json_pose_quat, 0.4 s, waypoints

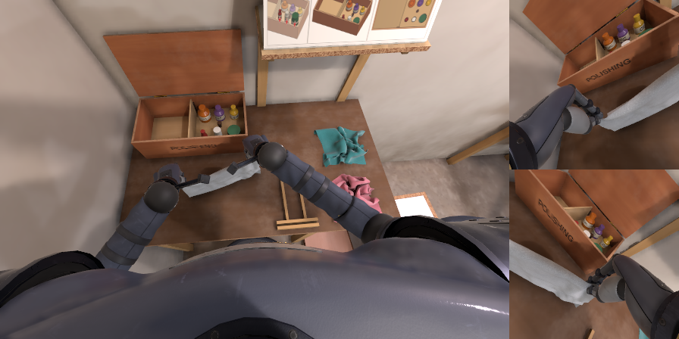R 448 -28 127, 3 1 -100, 96 29 3, 0, tips 15 39 125, 24 48 125, 7 50 126, -10 43 56, -22 42 51. L 377 210 126, 3 1 -100, -96 -29 -3, 0, tips 13 -41 124, 24 -46 124, 6 -49 125, -10 -43 56, -22 -42 51. Base. Head -6 66. Camera 109 -6 781, 41 -4 -91, -10 -100 0
{"right": {"position": [0.448, -0.028, 0.127], "rotation": [0.009, 0.596, 0.803, 0.014], "gripper": 0.000, "thumb": [0.015, 0.039, 0.125], "index": [0.024, 0.048, 0.125], "middle": [0.007, 0.050, 0.126], "ring": [-0.010, 0.043, 0.056], "little": [-0.022, 0.042, 0.051]}, "left": {"position": [0.377, 0.210, 0.126], "rotation": [0.012, -0.803, 0.596, -0.008], "gripper": 0.000, "thumb": [0.013, -0.041, 0.124], "index": [0.024, -0.046, 0.124], "middle": [0.006, -0.049, 0.125], "ring": [-0.010, -0.043, 0.056], "little": [-0.022, -0.042, 0.051]}, "base": [0.000, 0.000, 0.000], "head": [-0.100, 1.149]}

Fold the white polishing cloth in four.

{"right": {"position": [0.417, -0.033, 0.104], "rotation": [0.021, 0.589, 0.807, 0.029], "thumb": [0.022, 0.087, 0.095], "index": [0.016, 0.027, 0.114], "middle": [0.003, 0.026, 0.109]}, "left": {"position": [0.344, 0.203, 0.104], "rotation": [0.028, -0.806, 0.590, -0.019], "thumb": [0.022, -0.085, 0.096], "index": [0.015, -0.025, 0.112], "middle": [0.003, -0.027, 0.110], "little": [-0.021, -0.041, 0.052]}}
